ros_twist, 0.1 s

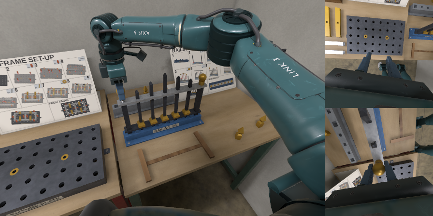R 558 -45 253, 0 1 -100, -100 0 0, 31. L 386 268 332, 34 -6 -94, -17 -99 0, 43. Base. Head -21 42. Camera 108 -30 568, 69 -26 -67, -35 -94 0

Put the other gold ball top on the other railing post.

right_twist: {linear: {x: 0.001, y: 0.001, z: -0.024}, angular: {x: 0.00, y: 0.00, z: 0.00}}
right_gripper: {position: 0.000}
left_twist: {linear: {x: 0.000, y: 0.000, z: 0.000}, angular: {x: 0.00, y: 0.00, z: 0.00}}
left_gripper: {position: 0.043}
cmd_vel: {linear: {x: 0.000, y: 0.000}, angular: {z: 0.00}}
head: {pan: 0.00, tilt: 0.00}
